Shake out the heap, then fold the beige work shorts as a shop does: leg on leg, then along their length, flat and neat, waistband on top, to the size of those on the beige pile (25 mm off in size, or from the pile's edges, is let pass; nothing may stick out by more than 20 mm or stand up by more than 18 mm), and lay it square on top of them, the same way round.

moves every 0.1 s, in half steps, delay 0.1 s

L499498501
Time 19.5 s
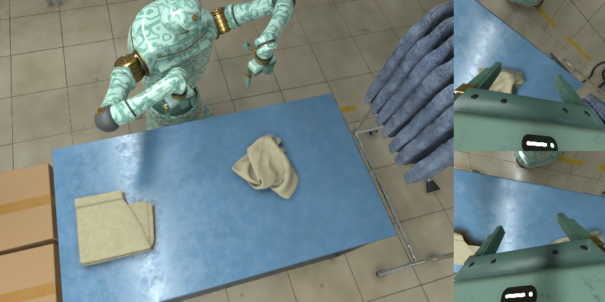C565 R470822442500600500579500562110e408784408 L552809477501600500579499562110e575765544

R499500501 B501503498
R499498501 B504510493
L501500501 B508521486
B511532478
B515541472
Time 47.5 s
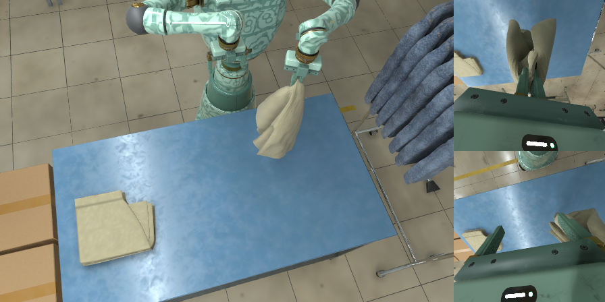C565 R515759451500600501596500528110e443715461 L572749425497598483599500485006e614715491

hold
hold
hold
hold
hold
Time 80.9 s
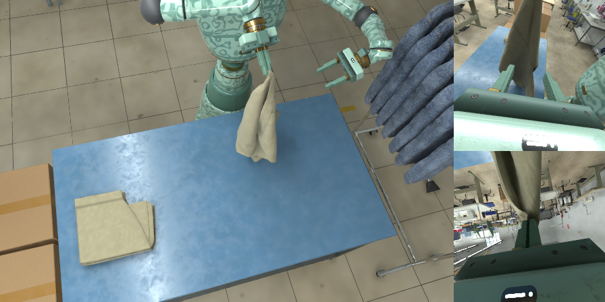C565 R546722418531550419593500536003e456704462 L599757440414542470467500595060e657762523

hold
hold
hold
hold
hold
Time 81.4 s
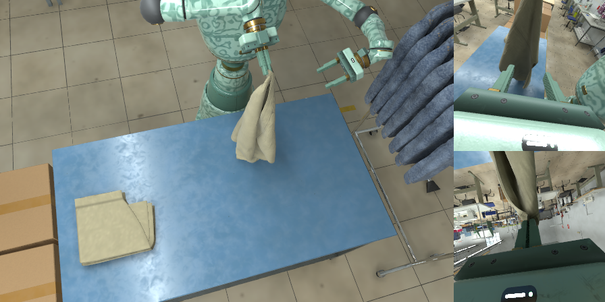C565 R546722418531550419593500536003e456704462 L599757440414542470467500595060e657762523

hold
hold
hold
hold
hold
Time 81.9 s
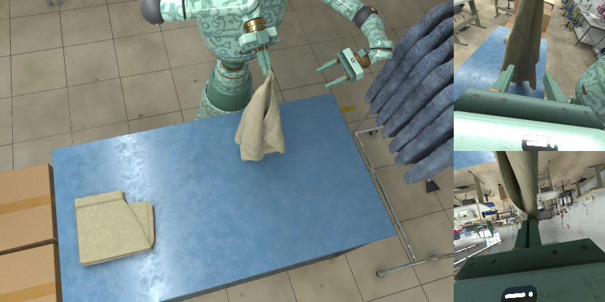C565 R546722418531550419593500536003e456704462 L599757440414542470467500595060e657762523

hold
hold
hold
hold
hold
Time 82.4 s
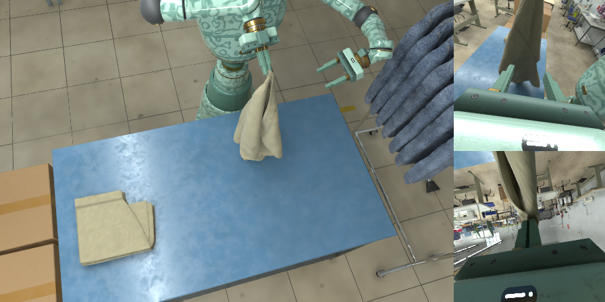C565 R546722418531550419593500536003e456704462 L599757440414542470467500595060e657762523

hold
hold
hold
hold
hold
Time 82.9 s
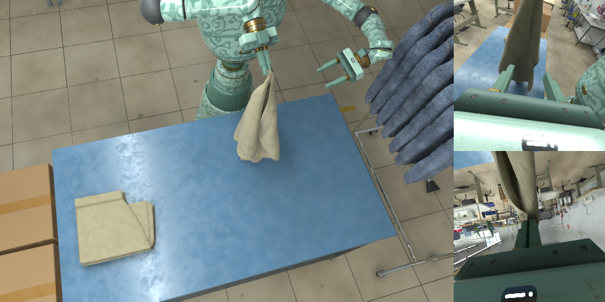C565 R546722418531550419593500536003e456704462 L599757440414542470467500595060e657762523

hold
hold
hold
hold
hold
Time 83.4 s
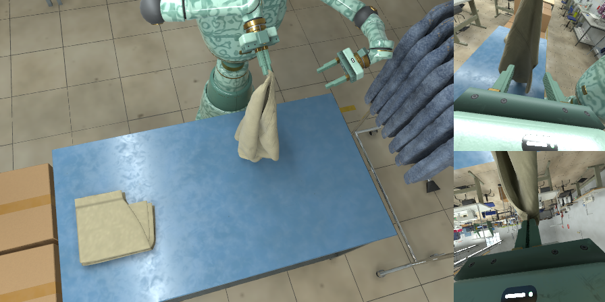C565 R546722418531550419593500536003e456704462 L599757440414542470467500595060e657762523

hold
hold
hold
hold
hold
